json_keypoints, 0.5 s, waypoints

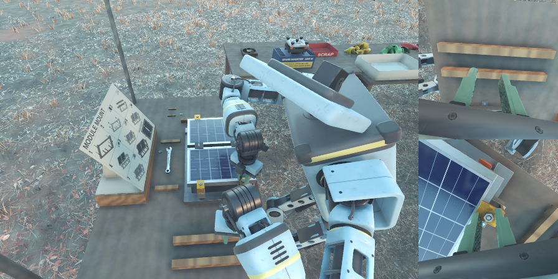R 328 67 929, 0 0 -100, -80 60 0, 21. L 365 331 989, 1 0 -100, 100 1 1, 34. Base. Camera 405 607 1643, 8 -72 -69, -99 -10 0
{"right": {"points": [327.7, 67.6, 1049.2, 344.2, 54.8, 929.2, 311.3, 79.5, 929.2]}, "left": {"points": [363.3, 331.7, 1108.9, 391.7, 331.4, 989.2, 337.7, 331.1, 988.6]}, "base": [0.0, 0.0, 0.000]}

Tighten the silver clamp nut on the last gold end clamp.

{"right": {"points": [328.5, 67.2, 1049.0, 335.5, 55.9, 929.0, 319.9, 78.1, 929.1]}, "left": {"points": [363.0, 331.0, 1108.6, 391.4, 330.9, 988.9, 337.4, 330.5, 988.3]}, "base": [0.1, -0.2, 0.000]}
